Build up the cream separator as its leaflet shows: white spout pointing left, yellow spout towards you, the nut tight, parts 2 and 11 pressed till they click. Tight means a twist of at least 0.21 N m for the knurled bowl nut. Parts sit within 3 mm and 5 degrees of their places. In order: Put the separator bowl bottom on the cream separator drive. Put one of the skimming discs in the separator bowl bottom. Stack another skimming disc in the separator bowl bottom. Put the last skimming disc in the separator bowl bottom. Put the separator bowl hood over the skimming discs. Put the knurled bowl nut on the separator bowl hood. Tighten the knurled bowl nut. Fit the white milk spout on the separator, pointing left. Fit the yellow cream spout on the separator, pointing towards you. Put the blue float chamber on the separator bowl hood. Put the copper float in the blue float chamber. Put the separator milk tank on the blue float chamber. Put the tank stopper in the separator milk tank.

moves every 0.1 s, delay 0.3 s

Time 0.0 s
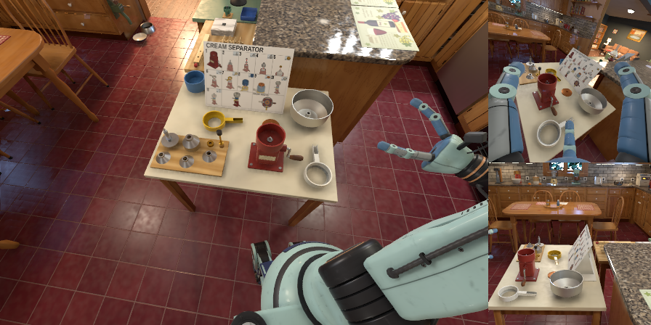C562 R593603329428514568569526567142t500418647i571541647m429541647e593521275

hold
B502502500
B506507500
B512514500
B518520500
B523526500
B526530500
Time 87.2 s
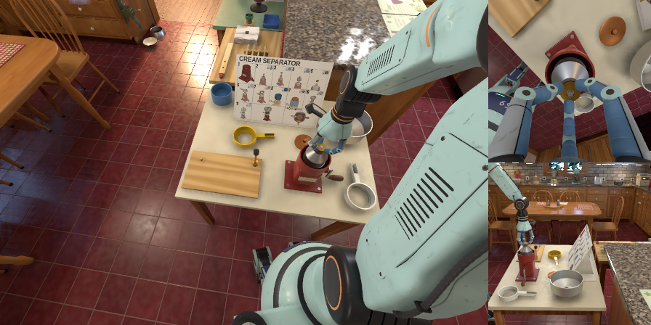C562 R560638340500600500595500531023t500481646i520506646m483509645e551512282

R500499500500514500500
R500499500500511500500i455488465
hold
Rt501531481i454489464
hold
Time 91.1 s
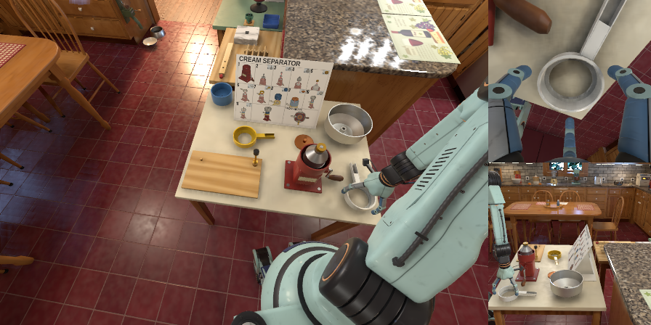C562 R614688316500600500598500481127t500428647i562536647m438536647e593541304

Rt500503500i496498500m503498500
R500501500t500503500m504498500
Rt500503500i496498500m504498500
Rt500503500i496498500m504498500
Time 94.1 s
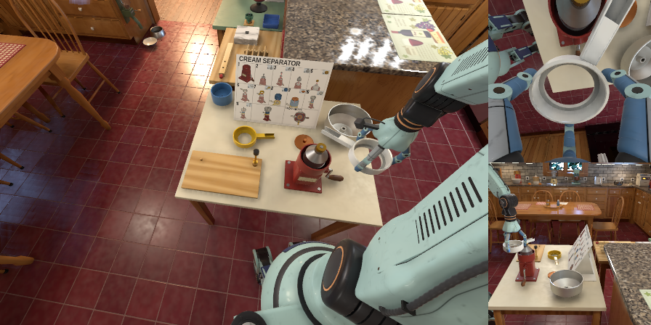C562 R589627328500600500571500570108t500437647i554530647m447530647e556508272

R456500520500481501500
R464518517500482501500
R474533512500482502500
R486536507500485502500
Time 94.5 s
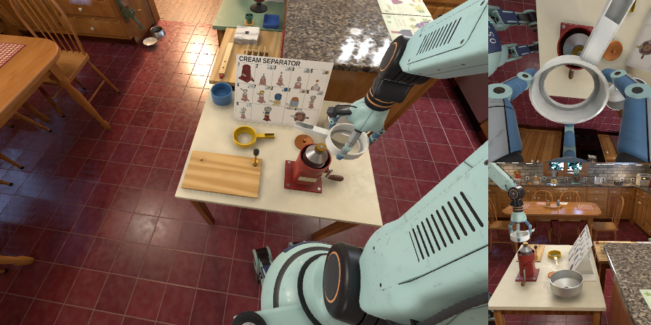C562 R570620336501600499549500587108t500437647i554530647m447530647e551507269

R494531503501488501500
R498517501501494501500
Ri479489499m522490499
R500500500
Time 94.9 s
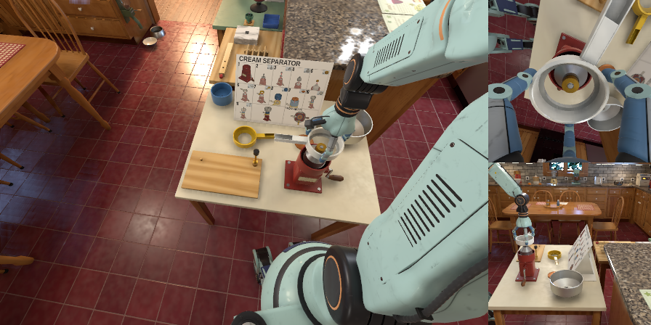C562 R560633340500600499526501597107t500437647i554530647m447530647e550510278

hold
R500500500
R501503500500499501500
R502507500500498501500
R501509500
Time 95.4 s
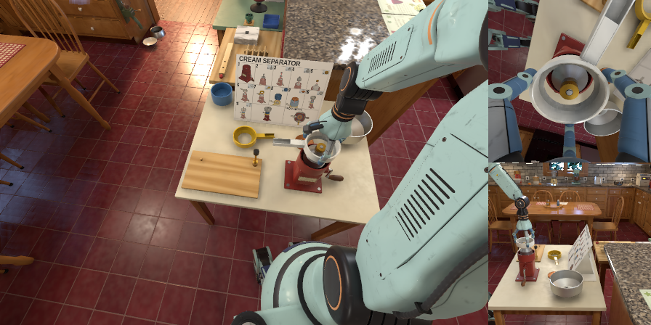C562 R560636340499600499523501597107t500438647i554531647m447530647e550511281

R500512500
R500517500
R500521500
R500518500
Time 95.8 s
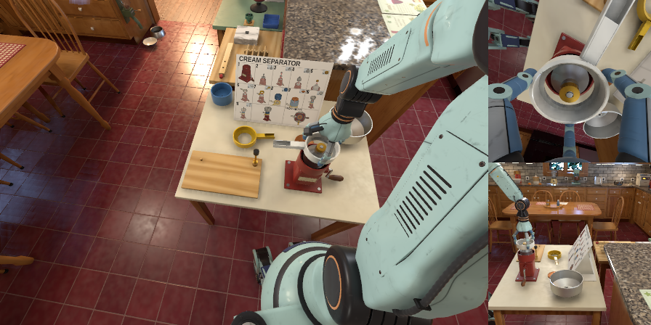C562 R560638340498600499521501598107t500438647i554531647m447530647e551512283

R500513500
R500508499
R500505499
R500503500
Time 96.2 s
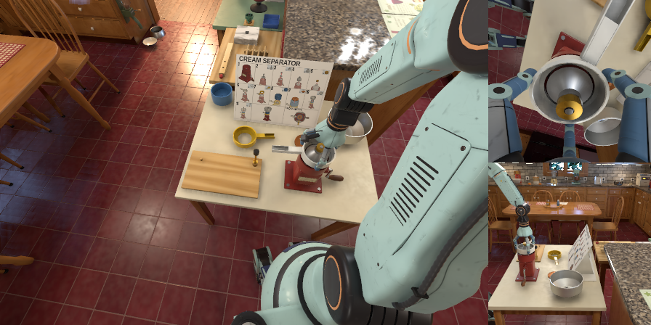C562 R560647340499600499521501598107t500438647i554531647m447530647e552516290

hold
hold
Rt500507501i489495501m511495501
R500499500t500501500i500500501m500500501
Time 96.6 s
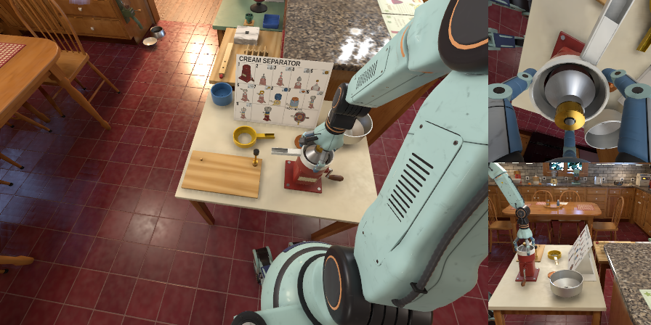C562 R560650340499600499521501598107t500438647i554530647m447530647e552517292

R500496500t500498500i502501500m498501500
R500491500t500496500i503502500m497502500
R500482500t500489500i508505500m491505500
R500475500t500488499i511507499m489507499
R500472500t500492499i508505499m492505499
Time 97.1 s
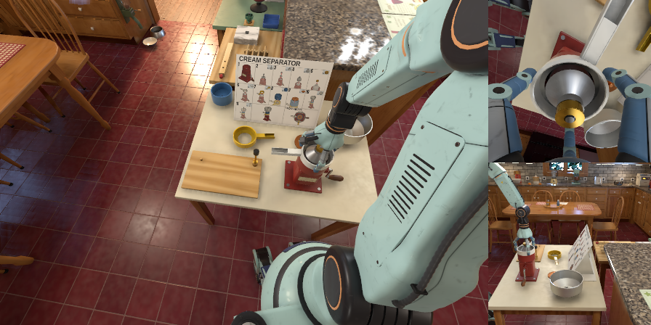C562 R560649340499600500521501598112t500436647i556532647m445532647e552516291

R500474500
R500484501
hold
R500500500
